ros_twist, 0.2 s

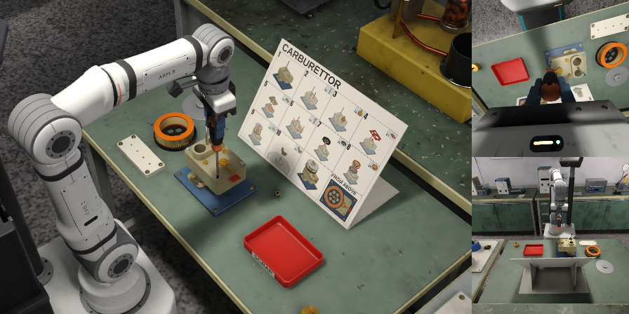R 379 38 278, 0 0 -100, 10 100 0, 31. Base. Camera -184 -829 1292, 40 55 -73, 81 -58 0

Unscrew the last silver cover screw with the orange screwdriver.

twist: {linear: {x: 0.002, y: 0.004, z: 0.025}, angular: {x: 0.00, y: -0.01, z: -0.61}}
gripper: {position: 0.000}
cmd_vel: {linear: {x: 0.000, y: 0.000}, angular: {z: 0.00}}
